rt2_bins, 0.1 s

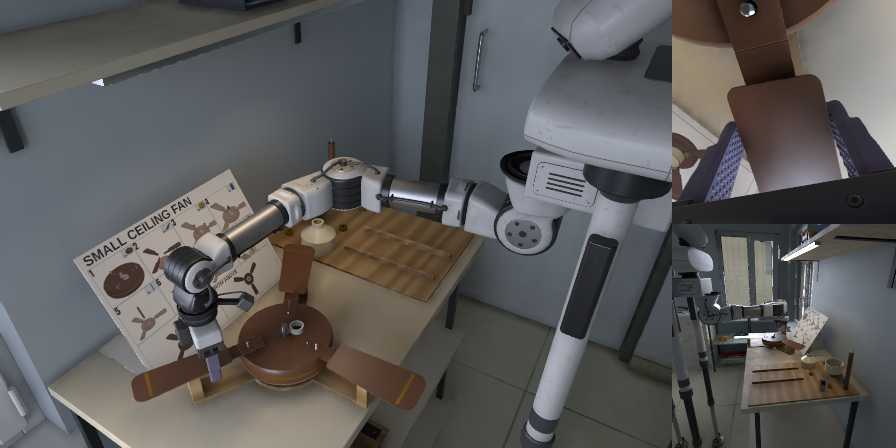R 682 416 876, 1 0 -100, -87 49 -1, 64. Base. Camera 102 836 1624, 47 -69 -55, -84 -54 -2

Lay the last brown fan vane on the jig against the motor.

0 128 128 128 128 128 128 130 128 128 128
